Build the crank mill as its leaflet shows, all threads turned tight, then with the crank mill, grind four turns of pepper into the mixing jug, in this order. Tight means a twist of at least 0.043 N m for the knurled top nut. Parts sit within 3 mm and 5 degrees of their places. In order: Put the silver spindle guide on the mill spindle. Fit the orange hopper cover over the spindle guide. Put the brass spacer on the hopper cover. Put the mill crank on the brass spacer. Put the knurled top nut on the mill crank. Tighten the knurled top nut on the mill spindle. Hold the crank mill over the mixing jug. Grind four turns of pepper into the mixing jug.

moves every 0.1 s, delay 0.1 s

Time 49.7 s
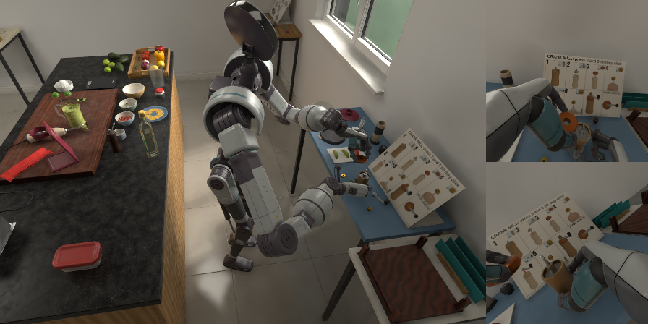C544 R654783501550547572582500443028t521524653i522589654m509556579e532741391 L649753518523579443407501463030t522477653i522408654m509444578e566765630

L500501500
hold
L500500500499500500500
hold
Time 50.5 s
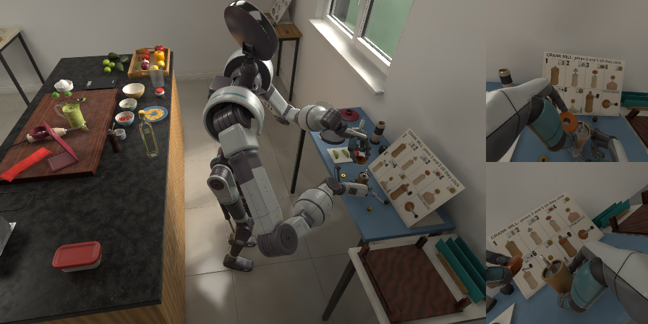C544 R654783501550547572582500443028t521524653i522589654m509556579e532741391 L649753518522579442407500464030t522477653i522408654m509444578e565765631

R498500500 L500499500
hold
L500499500
hold
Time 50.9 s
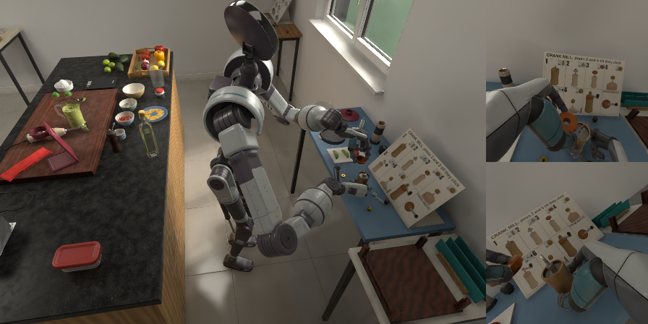C544 R653783501550547572582500443028t521524653i522589655m509556579e531741391 L649753518522579442407500464030t522477653i522408654m509444578e565765631

hold
L501500497
L503500493
L505500488
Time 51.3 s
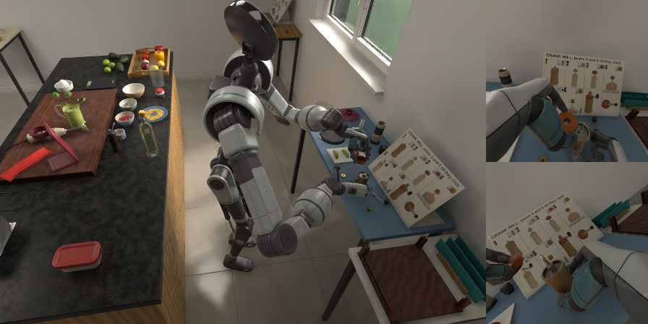C544 R653783501550547572582500443028t521524653i522589655m509556579e531741391 L649753517522579442407500464030t522477653i522408654m509444578e566765630

L506501483
L507501481
L507501481
L506501484
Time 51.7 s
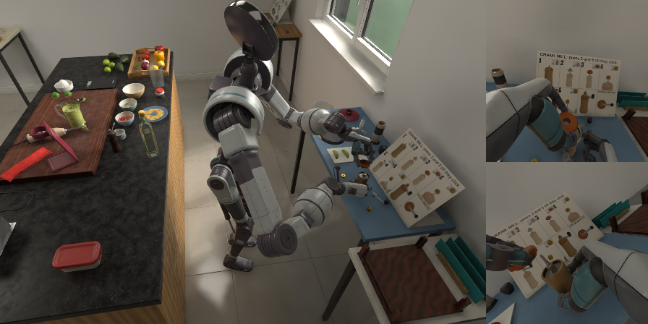C544 R653783501550547572582500443028t521524653i522589654m509556579e531741391 L652753510522579442407500464030t522477653i522408654m509444578e569766623

L504502488
L503504493
L502507496e500500500
L501510499
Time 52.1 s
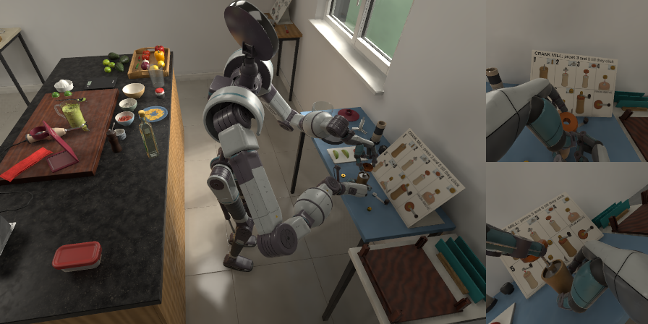C544 R653783501550547572582500443028t521524653i522589654m509556579e531741391 L654755505522579443407499464030t522477653i522408654m509444578e570767618

L500512500
L499514500
L500513500
L500511500
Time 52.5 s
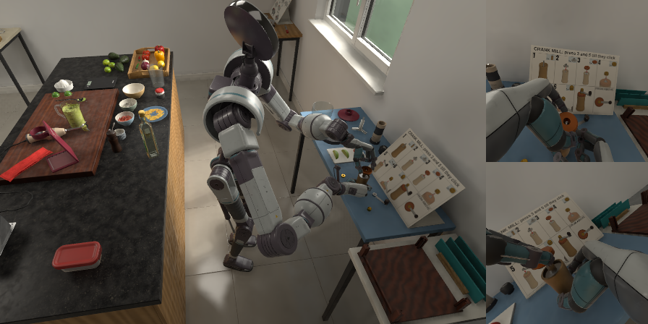C544 R653783501550547572582500443028t521524653i522589654m509556579e531741391 L654760505522579442407500464030t522477653i522408654m509444578e569768619

L500508500
L500505500
L500503500
L500503500
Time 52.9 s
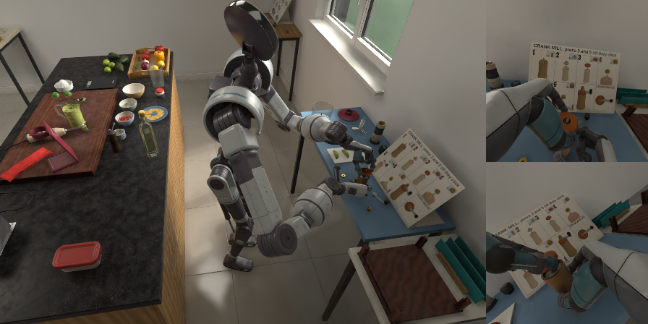C544 R653783501550547572582500443028t521524653i522589655m509556579e531741391 L654763505522579442407500464030t523477653i522408654m509444578e567769619

L500503500
hold
hold
L500501500
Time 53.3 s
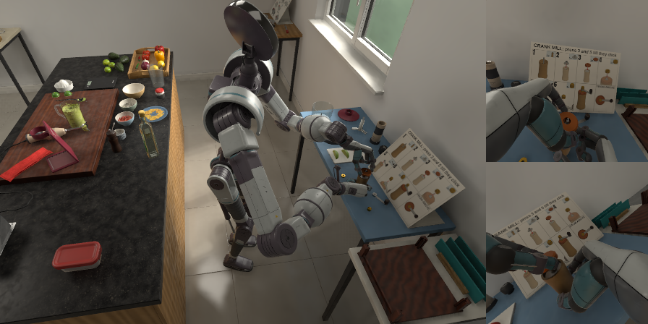C544 R653783501550547572582500443028t521524653i522589655m509556579e531741391 L654763505522579442407500464030t523477653i522408654m509444578e567769620

L500500500
L500500499
L499500499
L498501499
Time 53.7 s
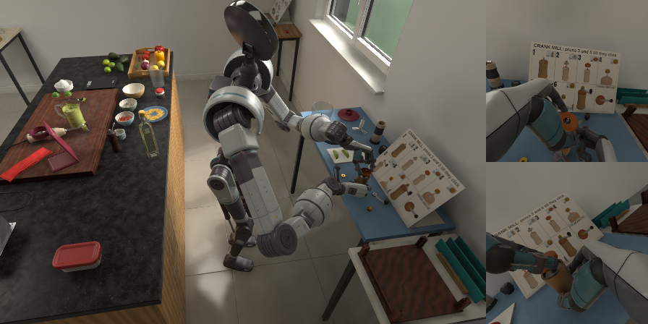C544 R653783501550547572582500443028t521524653i522589654m509556579e531741391 L654763505522579442407500464030t523477653i522408654m509444578e567769619

L499503500
L500503500
L500503500
hold
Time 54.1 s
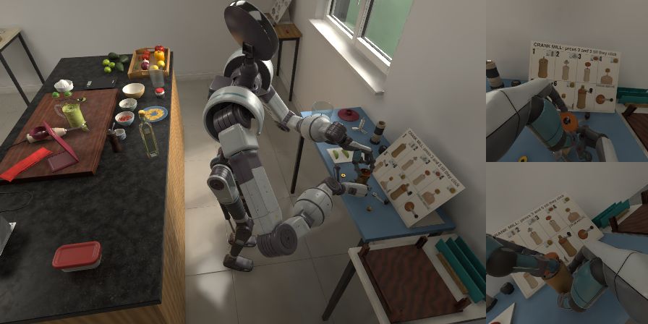C544 R653783501550547572582500443028t521524653i522589654m509556579e531741391 L654764505522579442407500464030t522477653i522408654m509444578e566770619

hold
hold
L500502500t502469492i505531492e501498503
L500504500t502467492i505533491
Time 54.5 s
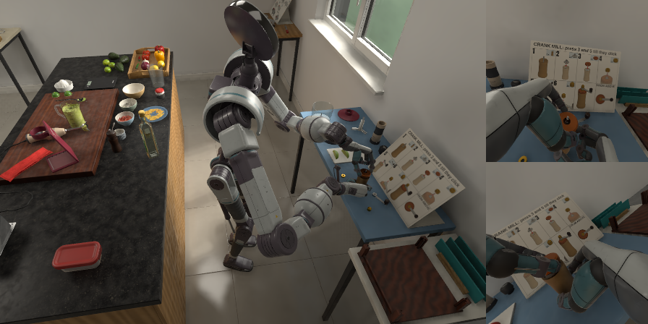C544 R653783501550547572582500443028t521524653i522589654m509556579e531741391 L654764505522579442407500464030t522477653i522408654m509444578e566770619

L500507500t502466491i505534491
L500509500
L500509500
L499509500
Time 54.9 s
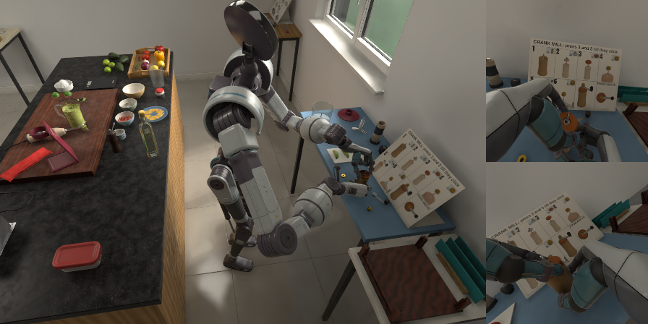C544 R653783501550547572582500443028t521524653i522589655m509556579e531740391 L654767505522579442407500464030t522477653i522409654m509444578e565770620

L499512501
L500514500
L500515500
L500515500
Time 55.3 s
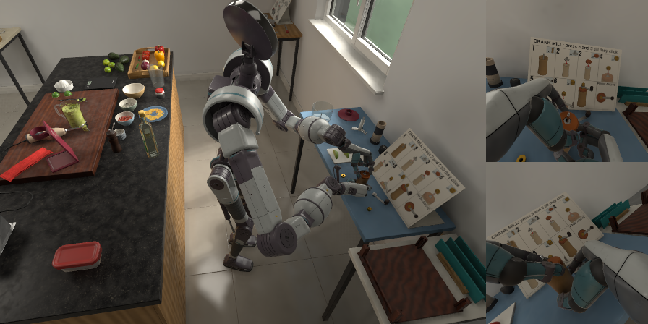C544 R653783501550547572582500443028t521524653i522589655m509556579e531740391 L654768505523578442407500464030t525476653i522408654m509444578e564770621

L500515500
hold
hold
hold
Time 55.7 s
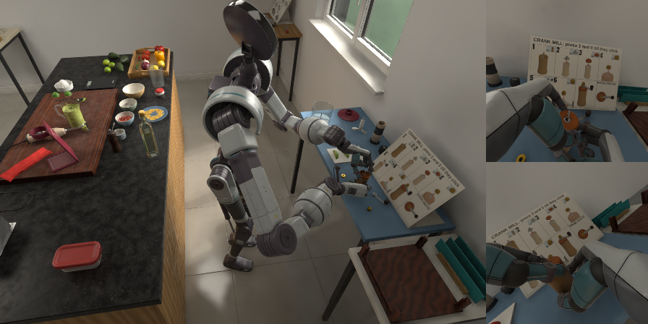C544 R653783501550547573582500443028t522524653i522589655m509556579e531741391 L654769505523578442407501464029t527476653i522409654m509444578e563770621

L500507500
L500504500
L500500500
L500497500
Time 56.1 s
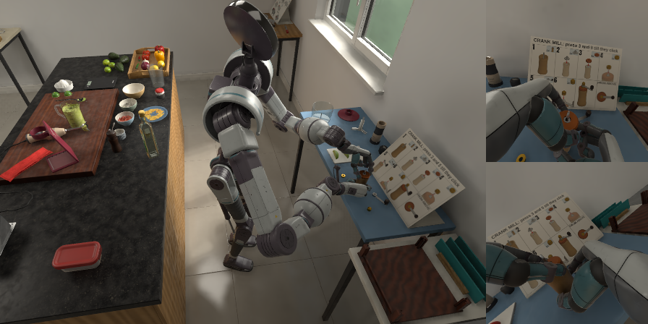C544 R653783501550547572582500443028t522524653i522589655m509556579e531741391 L654768505523578442407501464029t526476653i522409654m509444578e563771621

L500496500e505496501
L500496500
R501500499 L501496501
Lt502467491
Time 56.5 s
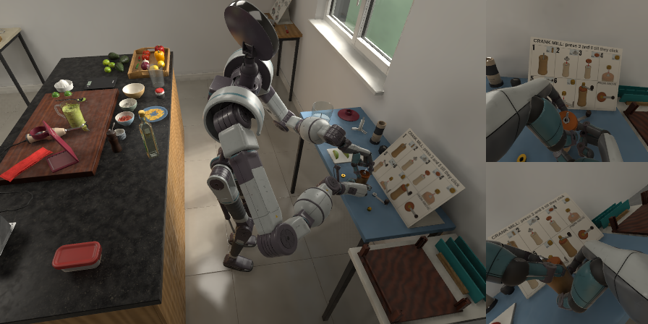C544 R653783501550547572582500443029t522523653i522588654m509556579e531741391 L654768505522579443407500464029t524476653i522408655m509444578e565770620

hold
hold
Lt501472494i504529493
Lt501476496i503524496m500500501
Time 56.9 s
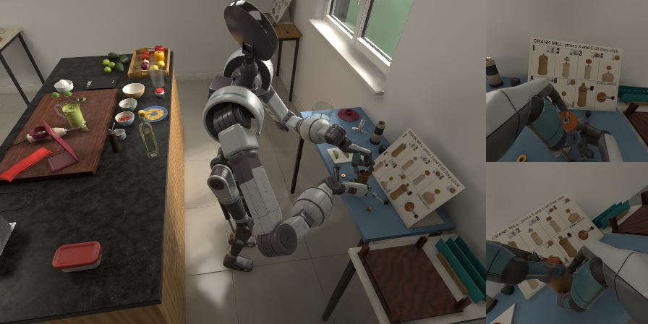C544 R653782501551547572582499443029t522523653i522589654m509556579e531741391 L654767505522579443407500464029t524476653i522408655m509444578e565770620

Lt500496502i501502502m500501504
Lt499516503i500480502m500502509
Lt498531500i499469499m500500509
R500501500501500500500 L499501500t499534497i500467496m500500508
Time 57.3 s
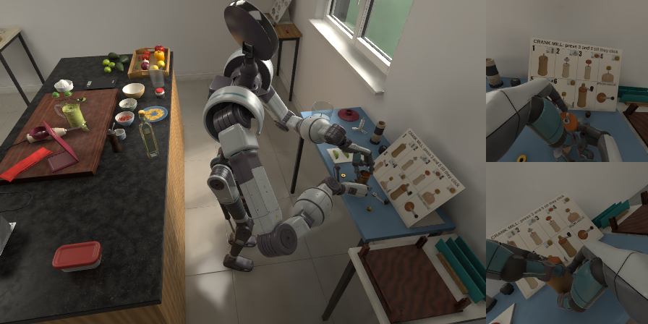C544 R653783501550547572582500443028t521523653i522589654m509556579e531741391 L654767505522579442407500464041t523483656i521397657m509446585e565770620

Lt499523496m500500507
Lt500511497
Lt499507498
Lt499506498
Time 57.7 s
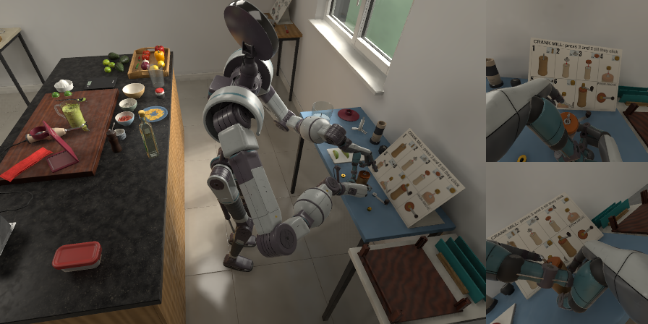C544 R653783501551547573582500443028t521523653i522589654m509556579e531741391 L654767505522579442407500464081t522510653i522371653m509446593e565769621

Lt499506498
Lt500498500i500502500
L499497500t500492501i500505502
L499492500t500489501i500508501
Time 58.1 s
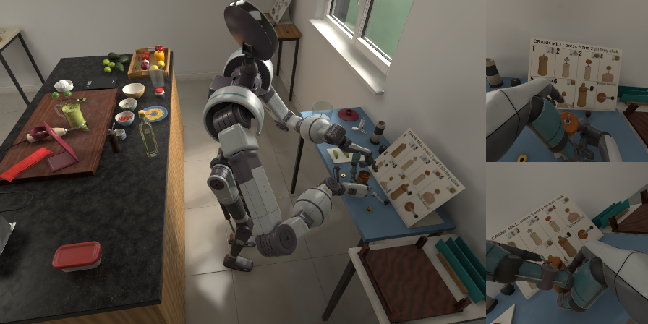C544 R653783501551546573582500443028t521523653i522589654m509556579e531741391 L654767505522579442407500464080t522511652i522374654m509446593e565769621

L500484501t500488500i500508500
L499479502501500500500t500489500i500509500
L498476507503502500500t500489500i500509500
R499500500 L497477512504503500500t500490499i500510500e515487509
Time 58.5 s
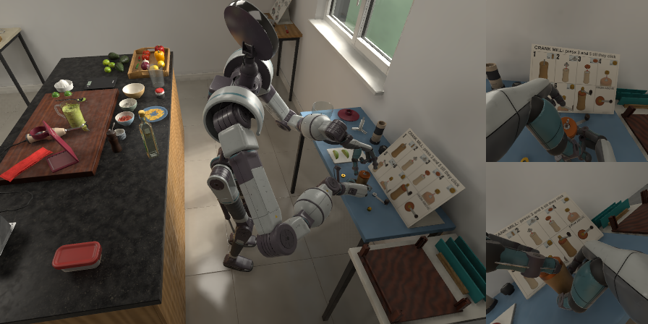C544 R653783501550547573582500443028t521523653i522589654m509556579e531741391 L653759506522579443407500464060t522496653i522385655m509446593e567768620

L496485517507505501500t500490494i500511498
L495498521510507502500t501489486i500511492
L494510523513509502500t502489483i501510487
L493520524514511502500t502493487i503509484
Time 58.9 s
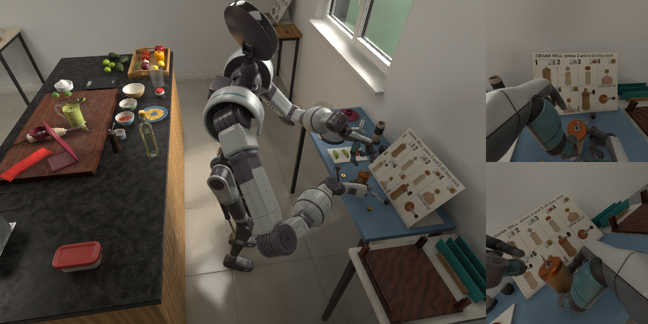C544 R653783501550547573582500443028t521523653i522589654m509556579e531741391 L651755514517586451404503472038t523481644i522400650m509446593e572763626

L492526521515512502500t501495492i503508488
L491529518515511502500t500495497i501503494
L491530515515511502500i500503498e503487517
L491530513515511502500t500497499i500503499m500500499e504488514
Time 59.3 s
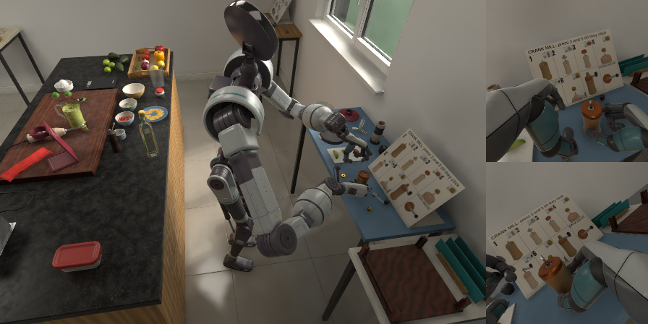C544 R653783501550547573582500443028t521523653i522589654m509556579e531741391 L647767523508595469401504488026t524474633i525409635m509446593e572758636

L491528510515511502500t500503500i500502500e505490509
L490527508515511502500t500501500i500501500
R500500500 L492521507513510502500t500500501
L494516505511508502500t500498500m500500501
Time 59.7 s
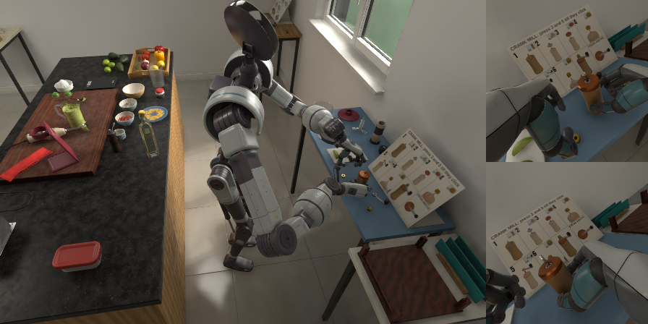C544 R653783501550547573582500443028t521523653i522589654m509556579e531741391 L643779528502599490400503505025t524474633i525411635m509446592e574753640

L496511503508506501500
L497507502505504501500
hold
L500501500501500500500
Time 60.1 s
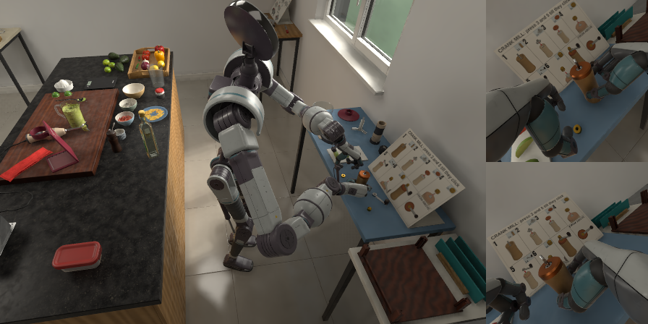C544 R653783501550547573582500443028t521523653i522589654m509556579e531741391 L641783530500600500401500513023t524472633i525411635m509446593e576752640

L500500500
hold
L500501500
L499506500
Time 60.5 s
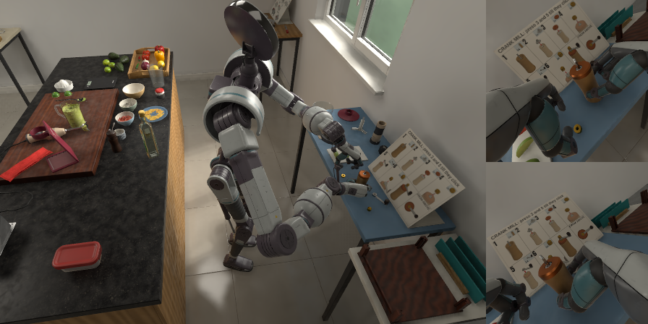C544 R653783501550547573582500443028t521523653i522589654m509556579e531741391 L641783530500600500401500513023t524472633i525411635m509446593e576752640

Rt503525494 L499512500
L498519500
L498525499
L498528500e492505502
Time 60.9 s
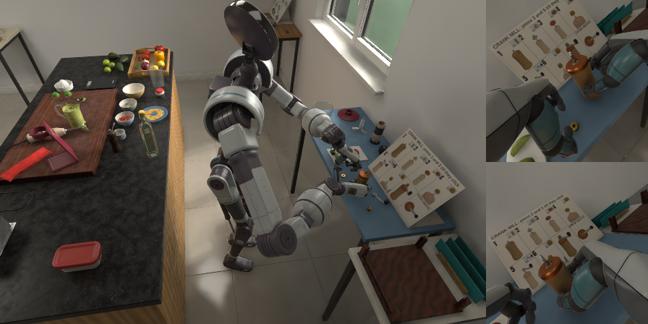C544 R653783501550547573582500443028t522523653i522589654m509556579e531741391 L641789530500600500401500513023t524472633i525411635m509446593e574753640

L499525500
L500518500
L500513500
L500507500
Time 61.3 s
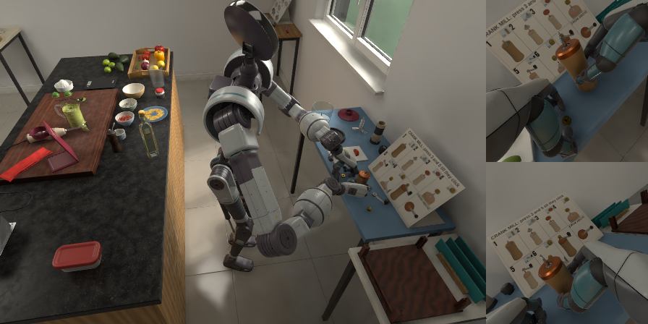C544 R653783501550547573582500443028t522524653i522589654m509556579e531741391 L641799529500600500401500513023t524472633i525411635m509446593e571756640

L500504500
hold
hold
Lt500499500i500501501
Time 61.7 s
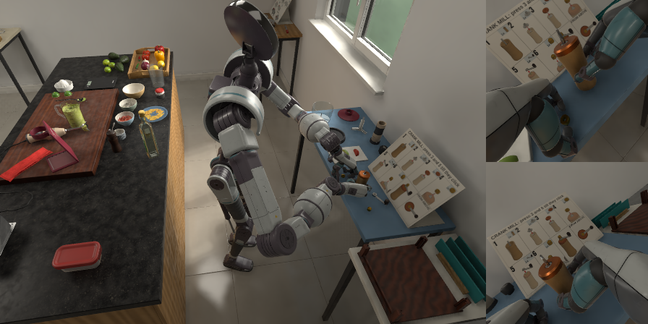C544 R653783501550547573582500443028t522524653i522589654m509556579e531741391 L641800529500600500401500513023t524472633i525412635m509446593e570756640

Lt500495500i500504501
hold
Li500505500
Lt500498500i500505500
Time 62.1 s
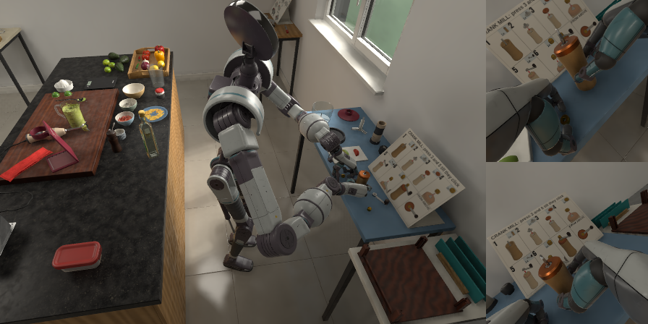C544 R653783501550547573582500443028t522524653i522589654m509556579e531741391 L641800529500600500401500513017t524468633i525415635m509446593e570756640

Li500505500
Lt500498500i500504501
Lt500497500i500504501
Lt500497500i500504501
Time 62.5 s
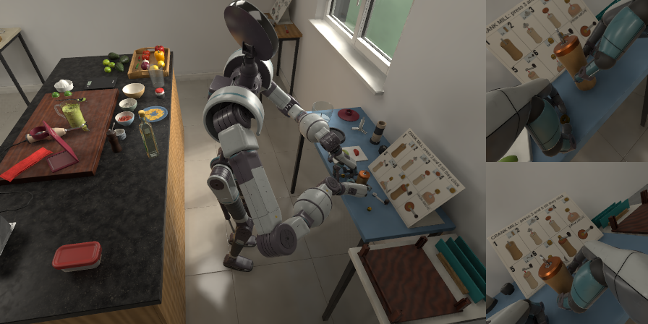C544 R653783501550547573582500443028t522524653i522589654m509556579e531741391 L641800529500600500401500513012t524466633i526421635m509446593e570756640

Lt500497500i501505500
Lt500497500i501505500
Lt500497500i501505500
Lt500500499i500501500m500500499
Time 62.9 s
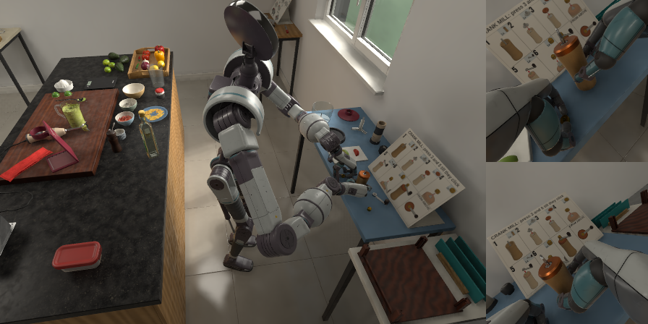C544 R653783501550547573582500443028t522524653i522589654m509556579e531741391 L641800529500600500401500513007t524463634i527425635m509446593e570756640

Lt500498498i500502499m500500496
Lt500497498
L500500500t500495499i500504499m500500496
L500498500t501495499m500500496
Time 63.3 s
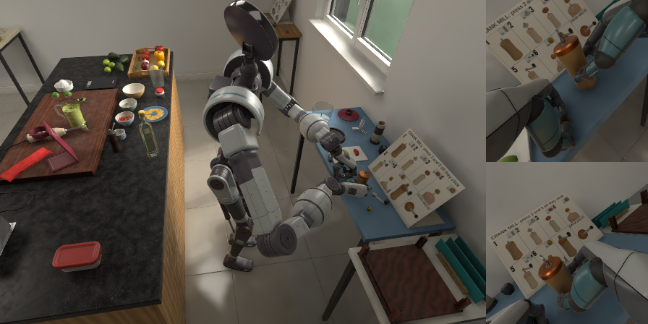C544 R653783501550547573582500443028t522524653i522589654m509556579e531741391 L641800529500600500401500513007t524463633i527426635m509446590e570756640

L500494501m500500496
L500489500m500500496
L502481499t500497499i500503499m500500496
L504474498500501500500t500498499i500502499
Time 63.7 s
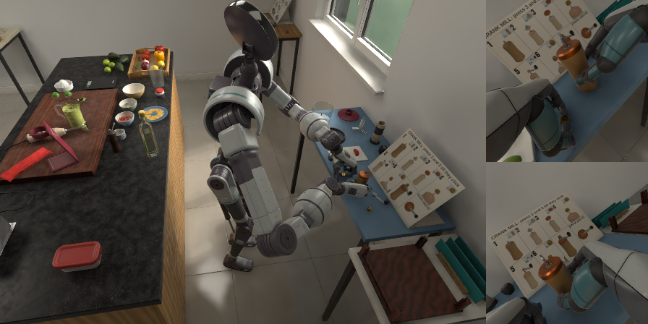C544 R653783501550547573582500443028t522524653i522589654m509556579e531741391 L641797530500600500401500513006t524462633i527426635m509446585e571756640

L508467497m500500499e516488497
L512460496500502501500m500500501e521486495
L516454492500503501500e525485491
L517453489500504501500e527485486
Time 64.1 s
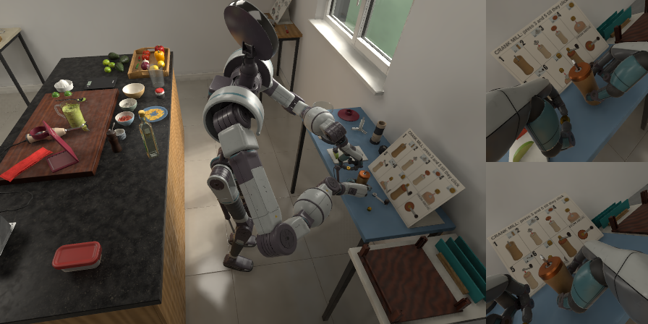C544 R653783501550547573582500443028t522524653i522589654m509556579e531741391 L645781528500600500401500515006t524463633i527426635m509446583e577751639

L518453482500504500500e529485480
L518458477500504500500e529486475
L516467473501504500500
L515476472500504500500
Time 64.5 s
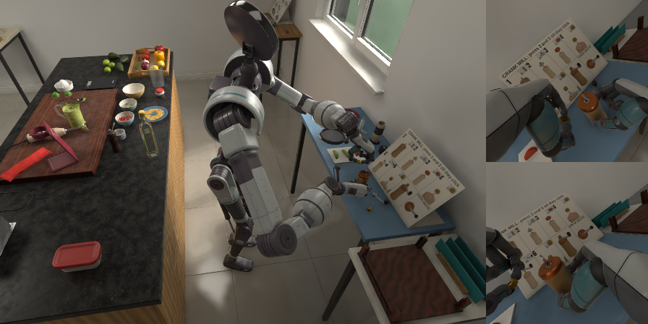C544 R653783501550547573582500443028t522524653i522589654m509556579e531741391 L652763520500600500402500521006t524463633i527426635m509446584e589745631

L511487476
L508495482500501500500
L504500490m500500501
L502503496
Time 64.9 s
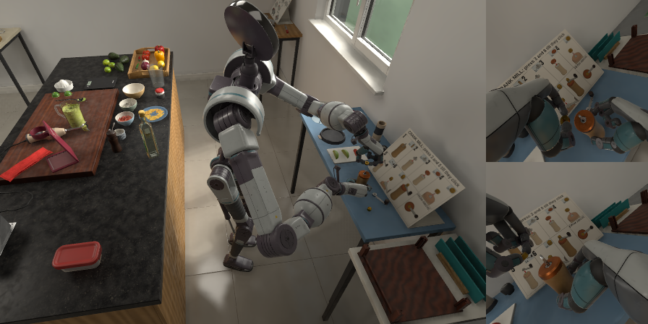C544 R653783501550547573582500443028t522524653i522589654m509556579e531741391 L657758511499600500403499524006t524463633i527426635m509446584e596743621

hold
hold
hold
hold
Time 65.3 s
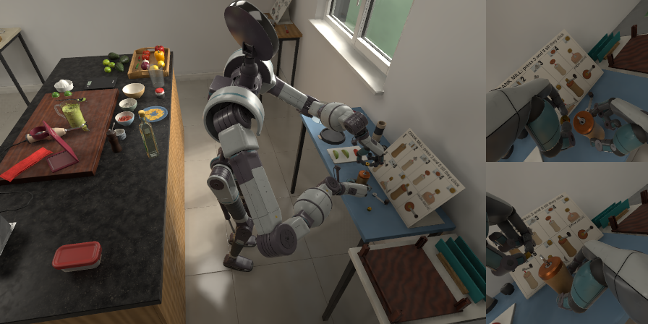C544 R653783501550547573582500443028t522524653i522589654m509556579e531741391 L657759511500600500403500524006t524463633i527426635m509446585e596744620

L499500496
L498500492
L496501488
L496502486
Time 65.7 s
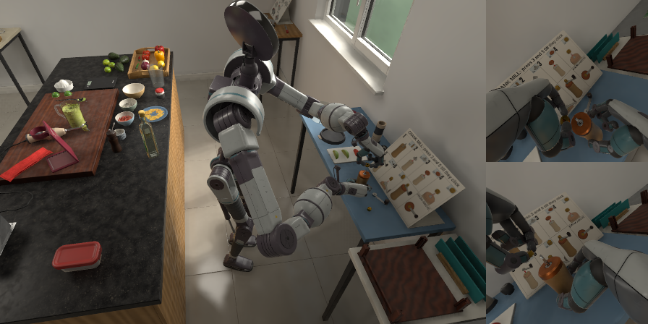C544 R653783501550547573582500443028t522524653i522589654m509556579e531741391 L656759509500600500403500524006t524463633i527426635m509446585e596744619

L496502488
L498503492
L499505497
L499507499
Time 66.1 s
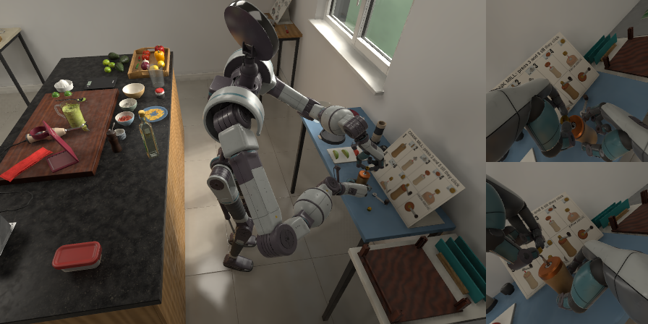C544 R653783501550547573582500443028t522523653i522589654m509556579e531741391 L655760504500600500403500524006t524463633i527426635m509446585e597745614

L499507500
L500507500
L500506500
L500504500
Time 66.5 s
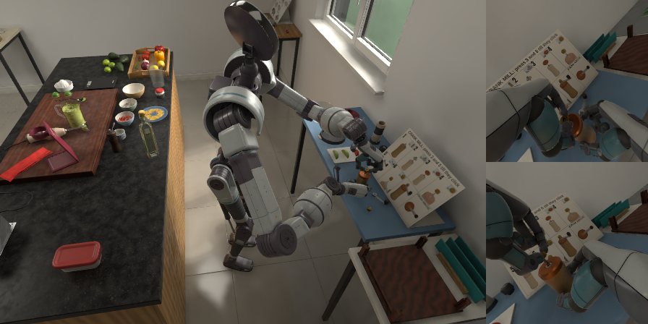C544 R653783501550547573582500443028t522524653i522589654m509556579e531741391 L655763504500600500403499524006t524463633i527426635m509446585e596746614

hold
hold
L500502500
L500505500
